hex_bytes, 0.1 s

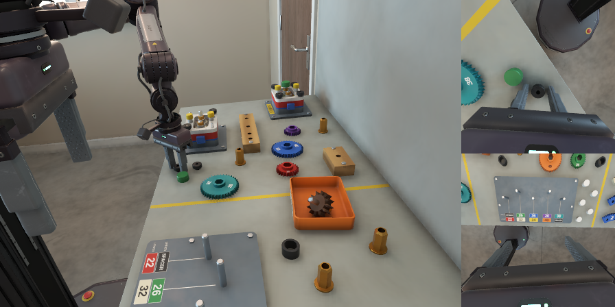R -180 156 253, 0 100 0, 14 0 -99, 110. L -194 456 761, 0 100 0, -77 0 64, 39. Base. Camera 470, -4 49 87, 100 9 0

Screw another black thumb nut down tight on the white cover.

800800800800800800000800800800800800800D79800800800
